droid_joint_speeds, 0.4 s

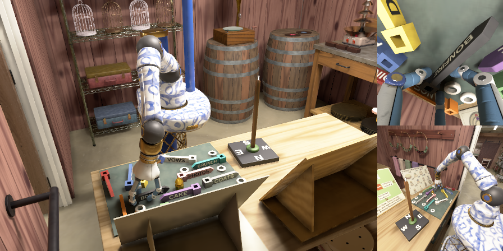R joints 33 52 12 85 -35 42 -8, 549 -294 30, 1 -26 -96, 99 13 -2, 45, tips 0 -25 146, 22 13 146, -35 20 147. Torso joints 589. Base. Camera 1335 -412 731, -82 32 -48, 38 92 -4

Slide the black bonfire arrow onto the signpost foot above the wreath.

[0.00, 0.00, 0.00, 0.00, 0.00, 0.00, 0.00, 0.78, 0.000, 0.018, 0.004, -0.014, -0.008, 0.003, 0.017, -0.010, 0.000, 0.000, 0.000, 0.000, 0.000]
